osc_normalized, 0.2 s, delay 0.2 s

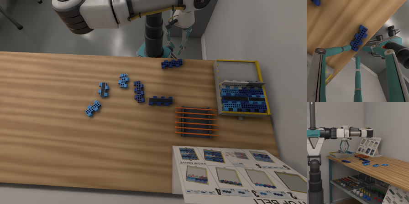R 339 -332 126, 1 -1 -100, -63 78 -1, 33, tips 0 -29 200, 17 10 199, -17 10 200. Base. Camera 495 -805 682, -18 29 -94, 85 52 0

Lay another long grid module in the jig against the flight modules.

[0.000, -0.030, -0.010, 0.006, 0.001, 0.000, 0.63, 0.000, 0.000, 0.000, 0.000, 0.000, 0.000, 0.000, 0.000, 0.000, -0.003, -0.025, 0.001]
